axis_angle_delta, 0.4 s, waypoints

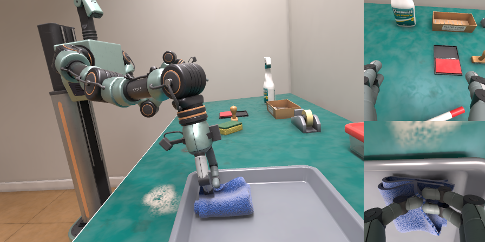R 601 -646 24, 14 -14 -98, 1 99 -14, 0, tips 0 -11 131, 12 5 132, -12 4 131. L 541 238 182, 74 0 -67, 0 -100 0, 126, tips 0 75 145, 12 -74 147, -12 -74 147. Camera 647 -1089 282, -19 96 -22, 98 16 -13

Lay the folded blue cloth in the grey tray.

right position: 0.0 -0.1 0.3; rotation: -0.75 -0.46 -0.48 1.0; thumb: 0.0 1.0 -0.6; index: 0.0 -0.9 -0.5; middle: 0.0 -0.7 -0.4
left position: 0.0 0.0 0.0
